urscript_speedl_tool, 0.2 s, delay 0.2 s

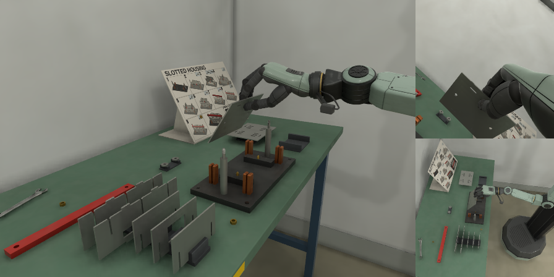R 99 171 765, -66 65 39, -62 -76 20, 0, tips 21 48 147, 26 64 150, 6 61 149, -16 58 144. Base. Camera 390, -1 33 94, 100 2 0

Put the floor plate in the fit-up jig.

speedl(in_tool([-0.001, -0.024, 0.015, 0.01, -0.02, 0.02]), a=5)
rq_move(255)
set_thumb([0.000, 0.000, 0.000])
set_index([0.000, 0.000, 0.000])
set_middle([0.000, 0.000, 0.000])
set_ring([0.000, 0.000, 0.000])
set_base([0.000, 0.000, 0.00])
